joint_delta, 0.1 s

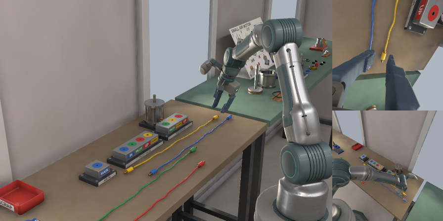R joints 61 27 95 15 40 45, 377 -538 927, 29 -19 -94, 85 -40 35, 32. Torso joints 61. Camera 173 1267 1664, 21 -90 -39, -97 -23 0

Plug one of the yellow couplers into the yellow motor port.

R499497496498506503500 T485
